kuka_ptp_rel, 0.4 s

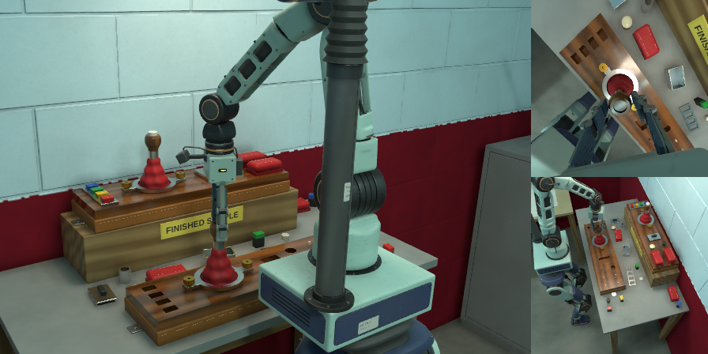R joints -1 3 23 134 -2 43 -43, 319 124 197, -1 0 -100, 93 -38 -1, 52. Torso joints 399. Base. Camera -784 778 751, 77 -55 -32, -57 -82 3

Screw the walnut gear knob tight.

PTP_REL {A1 1.67, A2 0.04, A3 2.13, A4 0.02, A5 -0.77, A6 0.01, A7 -47.57}
